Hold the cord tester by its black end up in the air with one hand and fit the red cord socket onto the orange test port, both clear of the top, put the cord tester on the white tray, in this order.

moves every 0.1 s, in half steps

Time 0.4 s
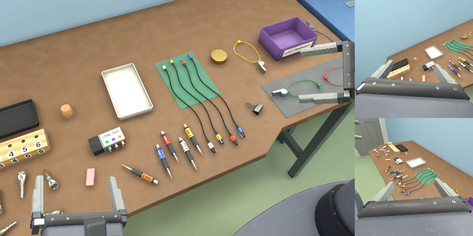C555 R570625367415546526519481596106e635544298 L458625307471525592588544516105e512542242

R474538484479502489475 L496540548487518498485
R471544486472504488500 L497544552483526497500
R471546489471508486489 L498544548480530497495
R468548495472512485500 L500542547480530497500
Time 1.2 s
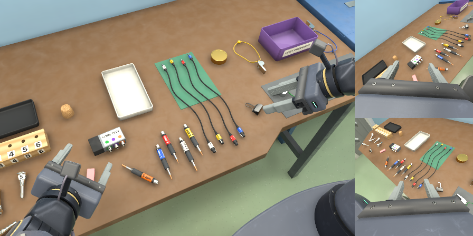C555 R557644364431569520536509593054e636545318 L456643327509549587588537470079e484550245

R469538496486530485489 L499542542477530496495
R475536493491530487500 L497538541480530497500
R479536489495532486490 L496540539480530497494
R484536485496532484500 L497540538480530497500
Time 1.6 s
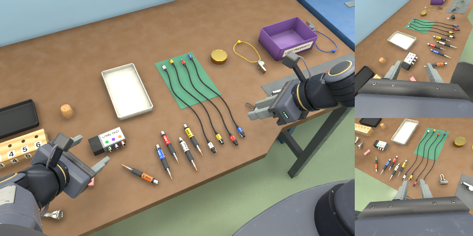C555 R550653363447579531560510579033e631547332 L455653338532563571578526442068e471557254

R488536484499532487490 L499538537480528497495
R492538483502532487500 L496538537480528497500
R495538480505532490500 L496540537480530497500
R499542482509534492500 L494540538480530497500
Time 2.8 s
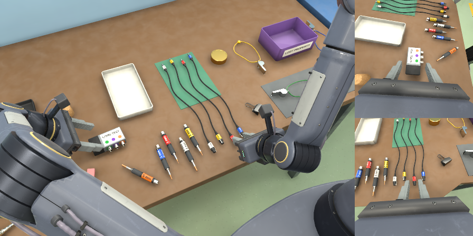C555 R545678359473575561591500541022e583572366 L449676359559575530545500411063e455587291

hold
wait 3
L501498499499500501500
R504498499 L504496499
L504496499
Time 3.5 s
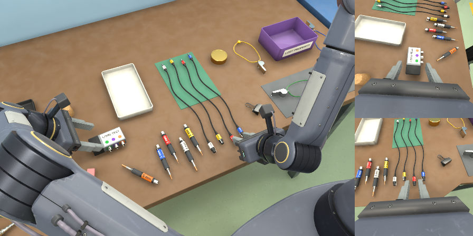C555 R546678359472574561591500541022e583572366 L449676359559575530546500411063e455587291

hold
hold
R497506506 L501506499
R494518514 L499516499
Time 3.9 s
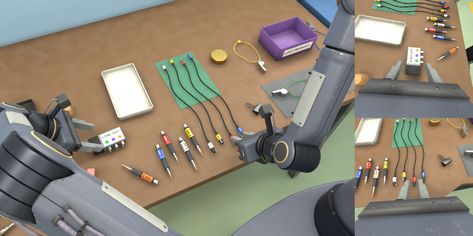C555 R545679360472574561591500541022e583573367 L449677359559575530546500411063e455587291

R491532525 L499532499
R489538532 L501540499503500500500
R492532527 L501534499
R495520515 L501520499500500500500
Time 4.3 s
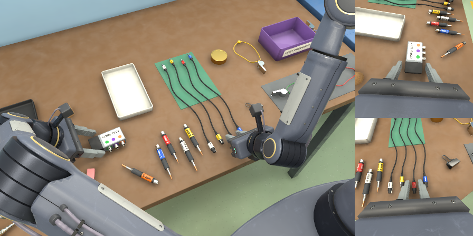C555 R543686365472574561591500541022e581580371 L448684359559575531545501411063e453592292

R498510507 L501508499
hold
hold
R501498499500500500478 L503498500500500500460
L503498500500500500460
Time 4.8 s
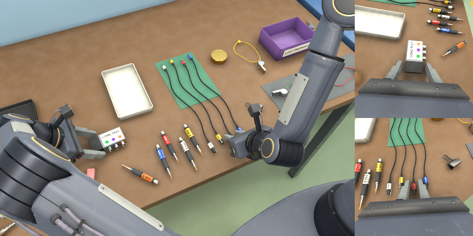C555 R542687366472574561591500541022e581581372 L448685359559575530546500411063e453593293

L503498500500500500460
hold
L501498499500500500460
L501498499500500500460
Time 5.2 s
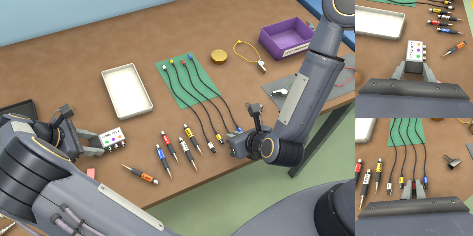C555 R542687366472574561591500541011e581581372 L448685359559575530546500411045e453593293

L501498499500500500490
L501498499500500500490
L501498499500500500490
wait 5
R501490499 L504480499
R500482500 L506460497501500501500
R500472500 L510444499510506507500
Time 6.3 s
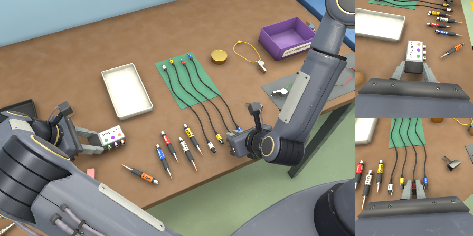C555 R542685367472574561591500541011e582579371 L449681359559575531546501411045e454590292

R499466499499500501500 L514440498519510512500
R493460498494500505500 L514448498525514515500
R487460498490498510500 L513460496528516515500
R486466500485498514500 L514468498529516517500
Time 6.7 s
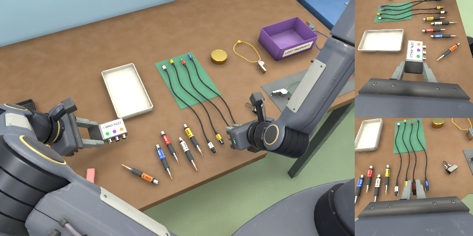C555 R540677366469576558591505542011e590570367 L451671358554575538535521409045e457580285

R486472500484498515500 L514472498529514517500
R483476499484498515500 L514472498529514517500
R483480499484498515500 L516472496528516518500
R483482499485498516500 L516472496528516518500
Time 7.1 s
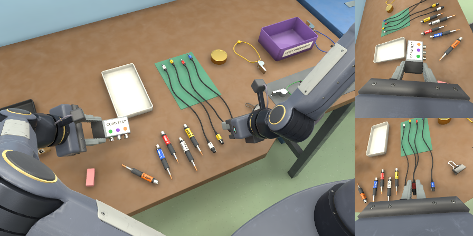C555 R536672366460579547589520541011e601565365 L454665358548573548521544413045e458574277

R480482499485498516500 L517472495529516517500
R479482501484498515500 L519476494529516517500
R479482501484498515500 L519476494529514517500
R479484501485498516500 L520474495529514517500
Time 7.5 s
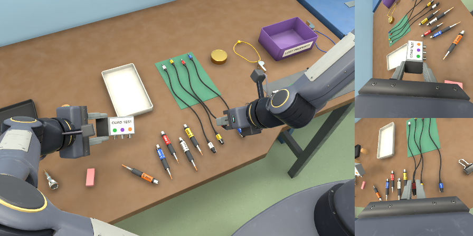C555 R531668366451579537585535539011e609564365 L458660357545568558503564423045e459570268

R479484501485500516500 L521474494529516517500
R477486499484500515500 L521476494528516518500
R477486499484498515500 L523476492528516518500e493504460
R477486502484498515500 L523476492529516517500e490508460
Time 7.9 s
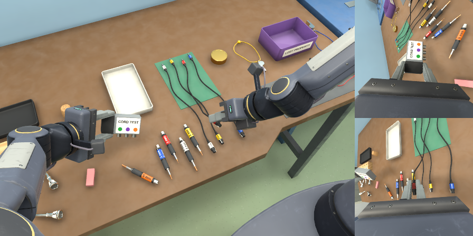C555 R527666366443577529581547535011e613565366 L462655356543562565487576436045e458570260

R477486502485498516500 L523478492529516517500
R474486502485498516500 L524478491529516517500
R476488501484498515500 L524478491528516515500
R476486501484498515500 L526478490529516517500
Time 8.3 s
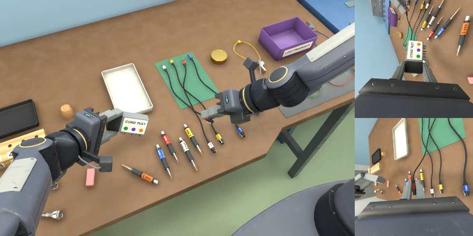C555 R520663367433572517574561528011e617568369 L467650355544552573467585459045e457571252

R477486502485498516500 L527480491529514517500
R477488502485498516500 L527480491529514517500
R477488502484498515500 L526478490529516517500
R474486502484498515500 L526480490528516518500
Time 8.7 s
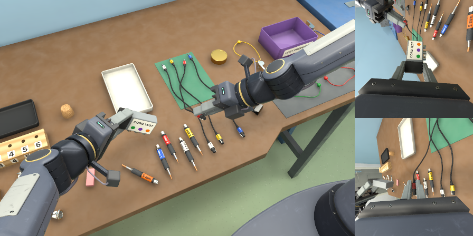C555 R515660367425566508566572521011e620574373 L473646353546542578452586482045e455575244

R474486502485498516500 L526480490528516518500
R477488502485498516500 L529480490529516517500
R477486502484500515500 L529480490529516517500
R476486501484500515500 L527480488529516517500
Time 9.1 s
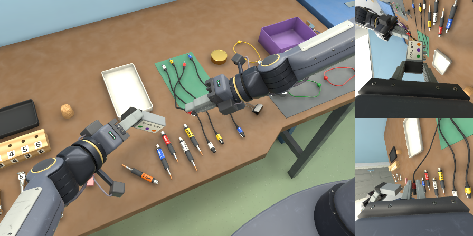C555 R510658368419559500558580514011e623582378 L478643351550533580441581504045e452581238

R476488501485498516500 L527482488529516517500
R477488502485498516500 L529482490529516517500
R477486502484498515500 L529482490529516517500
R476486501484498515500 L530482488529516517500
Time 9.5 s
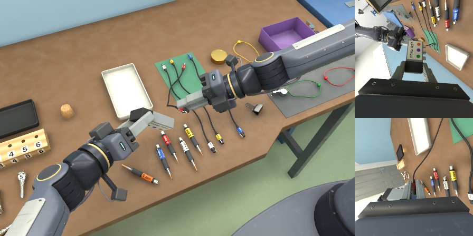C555 R503655368412548492548588502011e624591382 L484638349557521580432566531045e449589233

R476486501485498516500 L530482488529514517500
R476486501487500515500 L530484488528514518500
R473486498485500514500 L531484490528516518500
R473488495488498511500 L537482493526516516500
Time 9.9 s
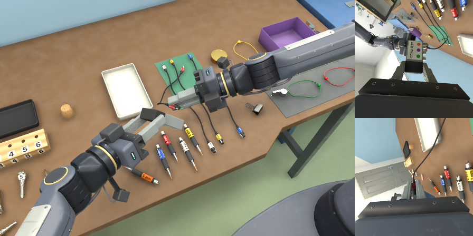C555 R497652368408537486538592492011e623601386 L491635347563513576428547551045e447597230

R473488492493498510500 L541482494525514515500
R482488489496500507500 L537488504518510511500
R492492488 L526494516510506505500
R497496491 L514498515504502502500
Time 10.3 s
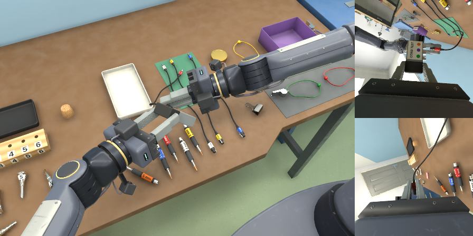C555 R493650366406532484534593489011e621607387 L498633349568509573429534562045e444602233

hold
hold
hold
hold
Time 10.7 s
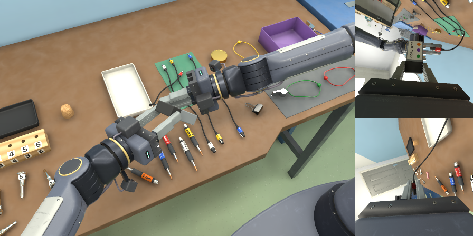C555 R493650366406532484534593489011e621607387 L498633349568508573429533562045e444603234

hold
R504502496501506499500
R507502496501514499500e518564508
R510500496503516500500e520586506
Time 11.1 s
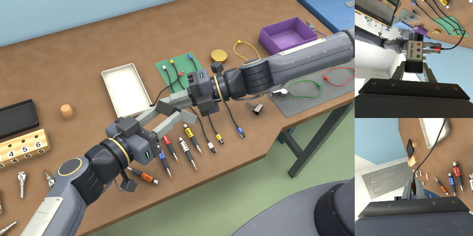C555 R493651366406533489534593487011e623613388 L498633349568508573429533562045e444603234

R511498498504516502500
R510496496
R510492493500504500500
R510494493
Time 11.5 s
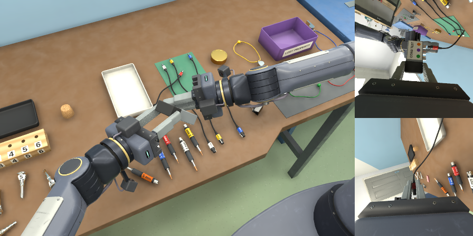C555 R495650365405533497533594487011e626624389 L498633349568508573429533562045e444603234

R509496492 L501500499501500501500
R507496493
R507496493 L500498500501498501500
R509496492 L497500503500496503500
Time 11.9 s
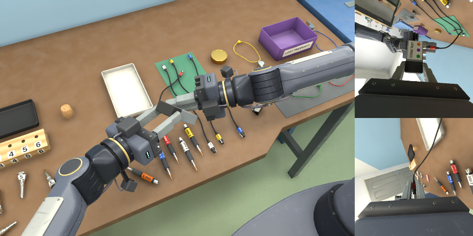C555 R497650364406533497533594486011e627624388 L498633349568508573429533563045e444603234

R510494490500498500500 L496500504501494504500
R512494489 L493502504503492506500
R512494486 L490502507
R510494488499496501500 L488504508501492507500
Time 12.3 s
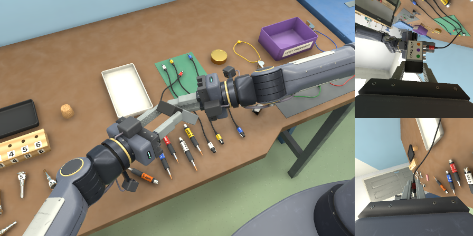C555 R498649364406533498533593487011e628624388 L499633349568508573429532563045e444604234

L487504507501490507500
R506496492 L491502503501492504500
R503496494499498501500 L493500501500496503500
R502498496500500500500 L499498499500500500500
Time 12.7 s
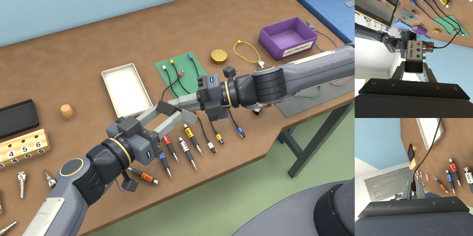C555 R498649363406533497533594487011e628624388 L498633350568508573429532562045e444603234

R499500499 L502498496499502499500
hold
hold
hold
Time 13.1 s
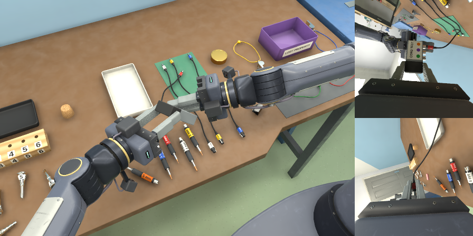C555 R498649363406533497533593487011e628624388 L498633349568509573429533562045e444603234

R503500500500500500510
hold
L501498499500500500500
L501498499
R501498499
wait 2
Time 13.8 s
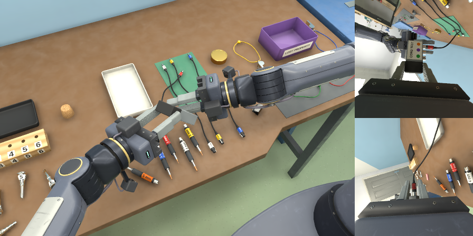C555 R498649363406533497533593487021e628624388 L498633349568509573429533562045e444603234

hold
R511496506
R524494516 L500498500
R543490525 L491500508
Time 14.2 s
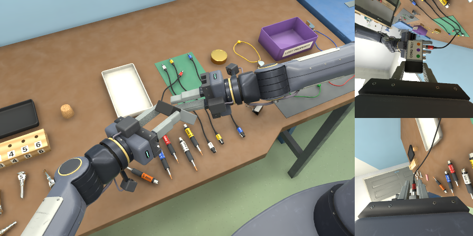C555 R501648366406533497533593487021e631621387 L498633350568509573429533562045e444603234

R558486530501502499500 L481502518501502501500
R570486528503510492500 L478506529502506511500
R576488522506518483500 L476512536502510523500
R577488515508522479500 L480514535503512530500
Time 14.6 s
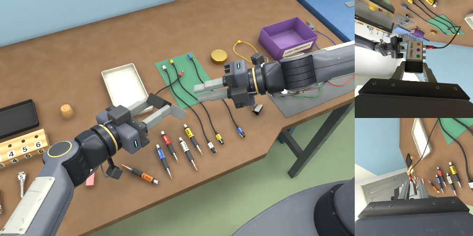C555 R514646372408539505538592487021e644607381 L493634355570514570429526566045e443601241

R575488510508522476500 L486514526503514533500
R573486505508522476500 L491512520503514533500
R576486503508522476500e528402436 L491510520505516534500
R574488500508520479500e522408430 L491512520505516534500
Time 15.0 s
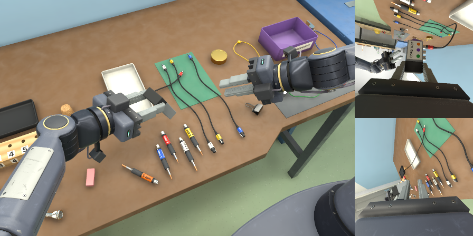C555 R533643374420555524552584484021e653588369 L490638361572533561434505575045e444593251

R567488498506518483500e517418427 L491512520505514534500
R551492496503512489500e513440438 L492512518505514531500
R537492496502506493500e512458451 L491512520505514534500
R520496498e505480473 L491514520505514534500
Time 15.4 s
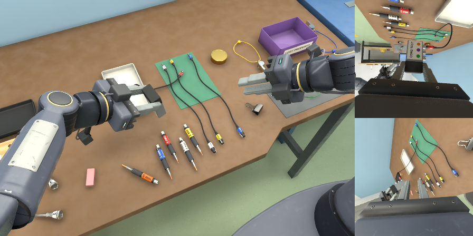C555 R543641374427560532557580482021e657574355 L487641366568549554444487582045e447587259

Re500494492 L491514520505516534500
L491514520503516533500
L491512520503514533500
L489512518505514534500
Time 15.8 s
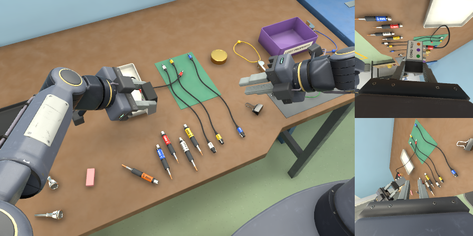C555 R543641374426560532557580482021e657573354 L485645370560564547459474587045e450583267

L489514518505514534500
L489514518505516531500
L491514520505516531500
L489514521505514534500
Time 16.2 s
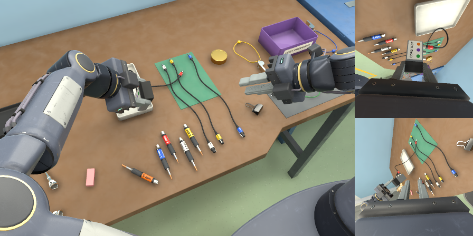C555 R543641374426560532557580482021e657573354 L482648375548577543478464590045e453580274

L488514519505514534500
L489514518505516534500
L489514518503516533500
L489514518505514534500
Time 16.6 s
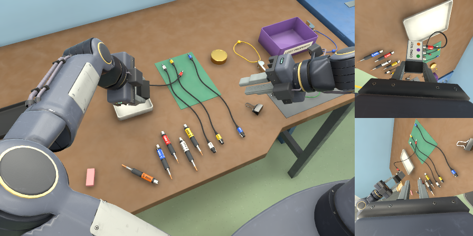C555 R543641374426560532557580482021e657573354 L479652379532586540499459591045e457576281

L488514517506514533500
R502498496 L489514518506514533500
L488514519503514533500
L489514518503516533500
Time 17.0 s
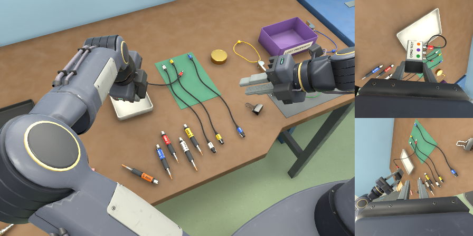C555 R543641373426560532557580482021e657573354 L477655383516591539517458589045e462574287

L489514518503516533500
L489516518505516534500
L489514518506514533500
L490514515506514533500
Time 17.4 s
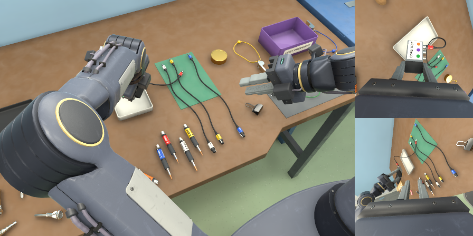C555 R543641373426560532557580482021e657573354 L474659388495591541539464585045e468572293

L490514515505516534500
L490516515505516534500
L490516515503514533500
L492516515503514533500
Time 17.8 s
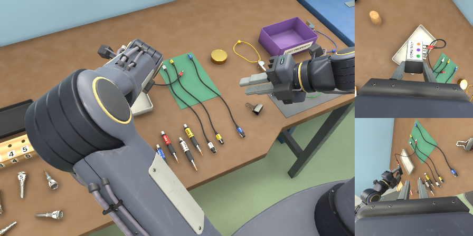C555 R543641373426560532557580482021e657573354 L472663391479588544555473579045e474570300

L492516515505516534500
L490518515505516534500
L491522517505514531500
L491534520505514528500e525524542
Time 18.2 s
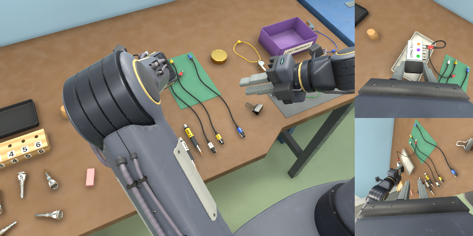C555 R543641373426560532557580482021e657573354 L470667396464579549569487571045e482570307

L491546522503512524500
L491548517502506514500
L495538510
L497518503501500501500
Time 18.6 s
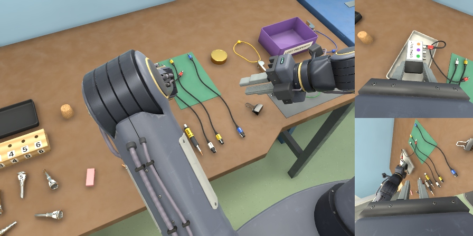C555 R543641374426560532557580482021e657573354 L468678400458574552574495567045e485577315

hold
L500498497
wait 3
L497498497
hold
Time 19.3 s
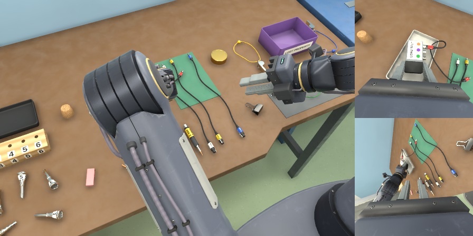C555 R543641373426560532557580482021e657573354 L468678400458574552574495567045e485578316

hold
hold
L499506499
L499514499
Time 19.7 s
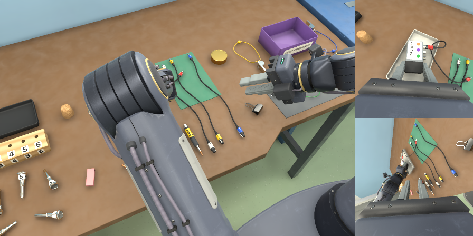C555 R543641373426560532557580482021e657573354 L468679400458574552574495567045e484578316

R499498499 L499520499
L501524499500500500500
R500498497 L501522499
L500514497
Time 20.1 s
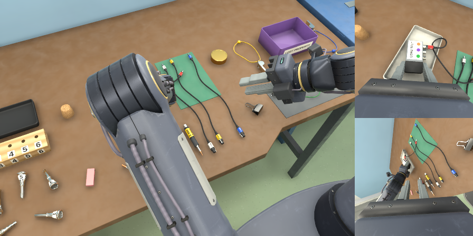C555 R543641374426560532557580482021e657572354 L468684400457574552574495567045e484581318

hold
hold
hold
L499498499500500500500
hold
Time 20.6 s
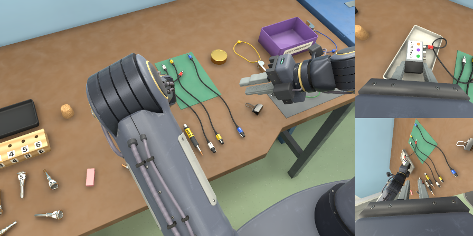C555 R543641373426560532557580482021e657573354 L468684400457574552574495567045e484582318

hold
hold
L500500497500500500510
L500500497500500500508
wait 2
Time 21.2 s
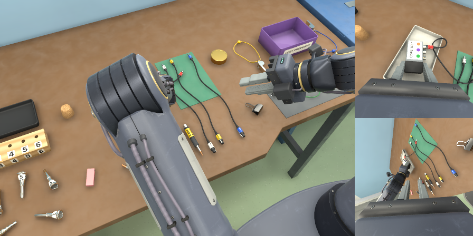C555 R543641373426560532557580482021e657572354 L467684400457574552574495567053e484582318

L501498499
L503490497
L504482493
L509464486
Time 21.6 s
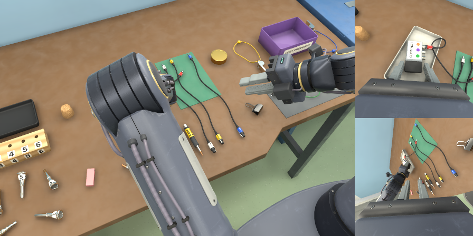C555 R543641374426560532557580482021e657572354 L468683399457574552574495567053e485580318

L513444479500500500517
L519428474
L524422467
L527424464
